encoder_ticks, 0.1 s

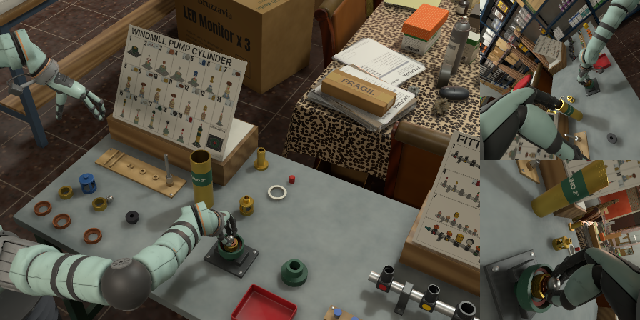R joints 45 115 -52 111 86 -34 19, 492 -509 81, 10 -33 -94, 96 28 0, 16, tips 13 24 104, 20 53 106, 5 52 105. L joints 137 30 -61 77 133 -94 55, 412 -151 402, 0 0 -100, -50 87 0, 81, tips 13 10 103, 18 -89 104, 3 -90 105. Torso joints 166. Base. Camera -252 -999 1214, 62 38 -69, 51 -86 -1
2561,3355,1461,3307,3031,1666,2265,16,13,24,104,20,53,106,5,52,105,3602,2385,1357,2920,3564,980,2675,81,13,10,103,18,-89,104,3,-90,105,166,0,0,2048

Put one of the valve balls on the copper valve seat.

2560,3351,1461,3305,3026,1667,2268,1,14,29,103,19,49,105,5,50,105,3602,2385,1357,2921,3564,980,2675,81,13,10,103,18,-89,104,3,-90,105,166,0,0,2048
